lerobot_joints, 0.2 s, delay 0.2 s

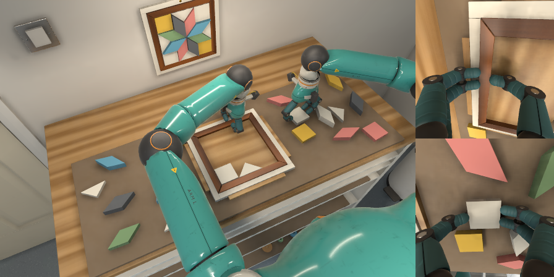R joints 99 68 -61 99 -88 95 -43, 527 -219 21, -1 0 -100, 13 -99 -1, 49, tips 0 -35 132, 12 32 132, -12 32 132. L joints 121 36 -84 77 -89 81 -113, 593 1 24, 18 1 -98, -98 -1 -18, 13, tips 0 16 130, 12 -14 131, -12 -14 131. Torso joints 392. Base. Camera 42 270 778, 56 -18 -81, -39 -92 -6
{"right_j1.pos": 98.7, "right_j2.pos": 67.7, "right_j3.pos": -61.5, "right_j4.pos": 99.3, "right_j5.pos": -87.5, "right_j6.pos": 95.0, "right_j7.pos": -43.3, "right_grip.pos": 39, "right_thumb_x.pos": 0.0, "right_thumb_y.pos": -34.5, "right_thumb_z.pos": 132.3, "right_index_x.pos": 11.5, "right_index_y.pos": 32.3, "right_index_z.pos": 132.0, "right_middle_x.pos": -11.5, "right_middle_y.pos": 31.8, "right_middle_z.pos": 132.1, "left_j1.pos": 121.2, "left_j2.pos": 36.1, "left_j3.pos": -84.3, "left_j4.pos": 76.5, "left_j5.pos": -88.7, "left_j6.pos": 81.2, "left_j7.pos": -112.6, "left_grip.pos": 11, "left_thumb_x.pos": 0.0, "left_thumb_y.pos": 16.0, "left_thumb_z.pos": 129.7, "left_index_x.pos": 11.5, "left_index_y.pos": -14.5, "left_index_z.pos": 130.9, "left_middle_x.pos": -11.5, "left_middle_y.pos": -14.5, "left_middle_z.pos": 131.1, "t1.pos": 391.8, "forward.pos": 0.0, "left.pos": 0.0, "turn_left.pos": 0.0}

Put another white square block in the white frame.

{"right_j1.pos": 98.7, "right_j2.pos": 67.7, "right_j3.pos": -61.4, "right_j4.pos": 99.3, "right_j5.pos": -87.5, "right_j6.pos": 95.1, "right_j7.pos": -43.3, "right_grip.pos": 36, "right_thumb_x.pos": 0.0, "right_thumb_y.pos": -31.9, "right_thumb_z.pos": 132.4, "right_index_x.pos": 11.5, "right_index_y.pos": 29.8, "right_index_z.pos": 130.7, "right_middle_x.pos": -11.5, "right_middle_y.pos": 29.7, "right_middle_z.pos": 131.4, "left_j1.pos": 121.1, "left_j2.pos": 36.1, "left_j3.pos": -84.3, "left_j4.pos": 76.5, "left_j5.pos": -88.8, "left_j6.pos": 81.1, "left_j7.pos": -112.5, "left_grip.pos": 16, "left_thumb_x.pos": 0.0, "left_thumb_y.pos": 19.0, "left_thumb_z.pos": 129.7, "left_index_x.pos": 11.5, "left_index_y.pos": -17.7, "left_index_z.pos": 130.8, "left_middle_x.pos": -11.5, "left_middle_y.pos": -17.6, "left_middle_z.pos": 131.1, "t1.pos": 391.8, "forward.pos": 0.0, "left.pos": 0.1, "turn_left.pos": 0.0}
